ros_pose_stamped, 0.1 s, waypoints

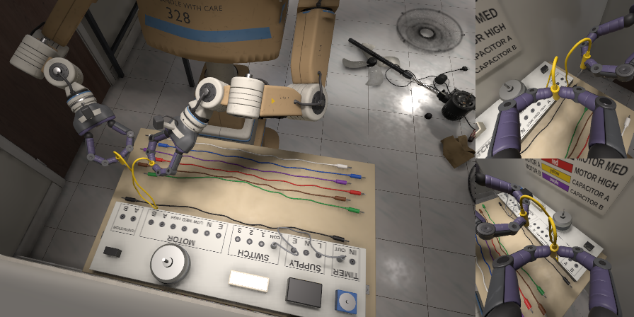R 490 -128 252, 58 60 -55, 73 -69 2, 7, tips 0 -13 130, 0 10 130. L 492 -46 253, 58 -59 -56, -74 -67 -5, 7, tips 0 13 131, 0 -10 131. Base. Camera 745 242 890, -44 -12 -89, -20 98 -4
right_pose: {position: {x: 0.4900, y: -0.1280, z: 0.2516}, orientation: {x: -0.808, y: -0.352, z: -0.437, w: 0.181}}
right_gripper: {position: 0.0071}
right_thumb: {thumb_x: 0.0000, thumb_y: -0.0133, thumb_z: 0.1295}
right_index: {index_x: 0.0000, index_y: 0.0104, index_z: 0.1304}
left_pose: {position: {x: 0.4916, y: -0.0459, z: 0.2533}, orientation: {x: 0.803, y: -0.367, z: 0.438, w: 0.170}}
left_gripper: {position: 0.0068}
left_thumb: {thumb_x: 0.0000, thumb_y: 0.0131, thumb_z: 0.1306}
left_index: {index_x: 0.0000, index_y: -0.0103, index_z: 0.1305}
base: {forward: 0.0000, left: 0.0000, turn_left: 0.000}

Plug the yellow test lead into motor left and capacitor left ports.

right_pose: {position: {x: 0.4901, y: -0.1242, z: 0.2519}, orientation: {x: -0.808, y: -0.352, z: -0.437, w: 0.180}}
right_gripper: {position: 0.0000}
right_thumb: {thumb_x: 0.0000, thumb_y: -0.0042, thumb_z: 0.1235}
right_index: {index_x: 0.0000, index_y: -0.0026, index_z: 0.1223}
left_pose: {position: {x: 0.4918, y: -0.0420, z: 0.2533}, orientation: {x: 0.803, y: -0.367, z: 0.437, w: 0.170}}
left_gripper: {position: 0.0000}
left_thumb: {thumb_x: 0.0000, thumb_y: 0.0029, thumb_z: 0.1244}
left_index: {index_x: 0.0000, index_y: 0.0046, index_z: 0.1214}
base: {forward: 0.0002, left: -0.0132, turn_left: 0.000}
